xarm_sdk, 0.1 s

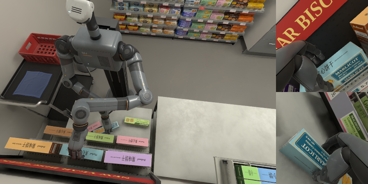R 465 74 39, 12 -19 -97, 86 51 1, 46, tips 17 15 123, 26 78 124, 6 79 124, -15 79 121. L 660 72 512, 20 2 -98, -98 3 -20, 62, tips 17 -7 124, 27 -86 125, 6 -86 125, -16 -86 121. Base. Camera 662 366 1254, -44 -7 -89, -18 98 1
right.set_servo_cartesian([464.7, 74.1, 39.4, 179.7, 13.0, 120.9])
right.set_gripper_position(410)
right.move_thumb(17.1, 15.3, 123.2)
right.move_index(26.4, 77.7, 124.3)
right.move_middle(5.6, 78.6, 124.4)
right.move_ring(-15.4, 78.5, 120.8)
left.set_servo_cartesian([660.0, 71.8, 512.5, -168.4, 1.6, -91.3])
left.set_gripper_position(552)
left.move_thumb(16.7, -7.3, 123.8)
left.move_index(27.2, -86.4, 124.8)
left.move_middle(5.6, -86.0, 124.6)
left.move_ring(-16.1, -85.8, 121.0)
base.move(0.0, 0.0, 0.0)

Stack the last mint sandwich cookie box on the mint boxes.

right.set_servo_cartesian([462.9, 77.1, 42.3, 179.6, 13.2, 120.8])
right.set_gripper_position(272)
right.move_thumb(18.0, 29.9, 121.2)
right.move_index(25.4, 68.1, 123.3)
right.move_middle(5.6, 72.1, 123.5)
right.move_ring(-15.3, 75.6, 120.7)
left.set_servo_cartesian([612.1, 62.0, 507.3, -170.0, 11.3, -99.7])
left.set_gripper_position(669)
left.move_thumb(16.7, -0.1, 123.8)
left.move_index(28.2, -93.0, 124.8)
left.move_middle(5.6, -92.8, 124.5)
left.move_ring(-17.1, -93.3, 121.0)
